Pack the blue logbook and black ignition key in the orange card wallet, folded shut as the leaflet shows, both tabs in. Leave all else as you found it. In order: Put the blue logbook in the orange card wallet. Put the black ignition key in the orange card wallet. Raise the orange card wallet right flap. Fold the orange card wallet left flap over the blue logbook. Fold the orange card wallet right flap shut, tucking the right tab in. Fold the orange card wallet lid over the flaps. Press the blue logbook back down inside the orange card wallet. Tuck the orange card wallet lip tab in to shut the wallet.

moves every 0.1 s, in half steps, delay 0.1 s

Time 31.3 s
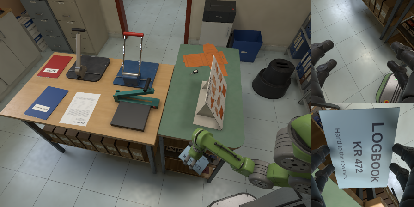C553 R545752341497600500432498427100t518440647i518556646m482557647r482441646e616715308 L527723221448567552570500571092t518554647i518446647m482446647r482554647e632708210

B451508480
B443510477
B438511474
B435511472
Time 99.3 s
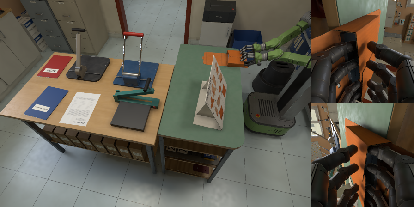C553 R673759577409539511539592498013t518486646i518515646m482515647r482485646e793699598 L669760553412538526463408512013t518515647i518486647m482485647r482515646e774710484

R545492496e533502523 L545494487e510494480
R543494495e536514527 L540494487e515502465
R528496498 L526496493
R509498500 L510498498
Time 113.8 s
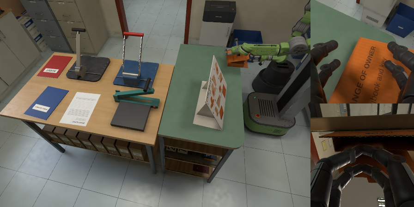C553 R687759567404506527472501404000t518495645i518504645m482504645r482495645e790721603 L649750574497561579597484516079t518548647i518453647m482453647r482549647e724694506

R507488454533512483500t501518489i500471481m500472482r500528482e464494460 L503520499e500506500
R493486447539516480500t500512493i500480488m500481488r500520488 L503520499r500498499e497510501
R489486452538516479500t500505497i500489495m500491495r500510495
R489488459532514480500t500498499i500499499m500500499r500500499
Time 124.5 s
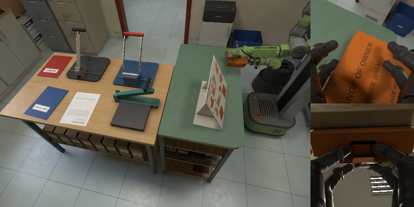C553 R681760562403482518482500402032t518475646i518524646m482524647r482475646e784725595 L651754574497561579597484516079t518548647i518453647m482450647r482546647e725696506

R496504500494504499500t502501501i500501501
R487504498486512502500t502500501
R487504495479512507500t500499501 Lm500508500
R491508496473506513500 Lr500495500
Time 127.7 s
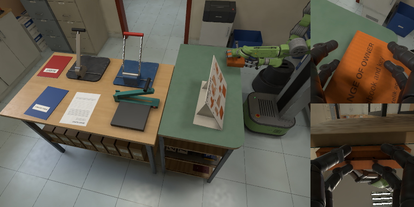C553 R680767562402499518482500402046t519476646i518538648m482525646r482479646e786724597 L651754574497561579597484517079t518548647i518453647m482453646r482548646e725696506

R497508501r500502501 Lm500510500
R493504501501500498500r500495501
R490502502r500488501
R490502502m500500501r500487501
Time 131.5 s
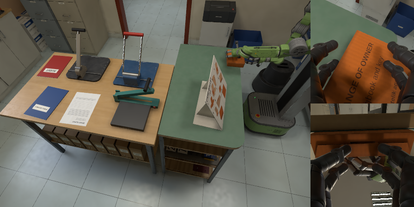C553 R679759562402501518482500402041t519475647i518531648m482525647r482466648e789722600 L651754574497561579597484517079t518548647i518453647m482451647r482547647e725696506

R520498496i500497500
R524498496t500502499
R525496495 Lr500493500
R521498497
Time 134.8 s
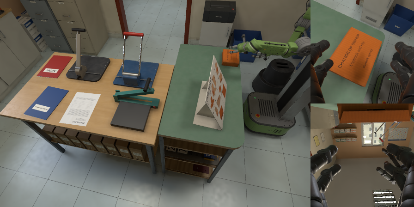C553 R693745569402501519481500402079t519453647i518547647m482547647r482453647e798716614 L650728554497562579597484516106t518561647i518439647m482440647r482560647e729690499

hold
hold
hold
hold
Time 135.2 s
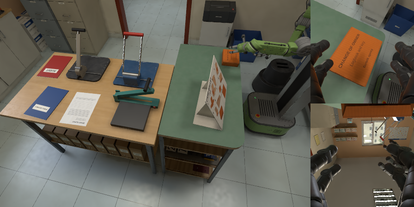C553 R694744569402500520480500402079t519453647i518548647m482547647r482453647e798716614 L650728553497562579597484516106t518561647i518439647m482440647r482560647e729690499

hold
hold
hold
hold
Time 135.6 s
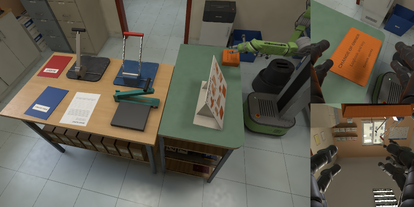C553 R694744569402500520480500402079t519453647i518548647m482547647r482453647e798716614 L650728554497562579597484516106t518561647i518439647m482440647r482560647e729690499

hold
hold
hold
hold
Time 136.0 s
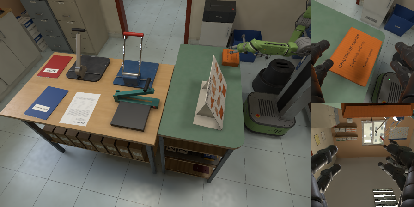C553 R694744569402500520480500402079t519453647i518548647m482547647r482453647e798716614 L650728553497562579597484516106t518561647i518439647m482440647r482560647e729690499

done
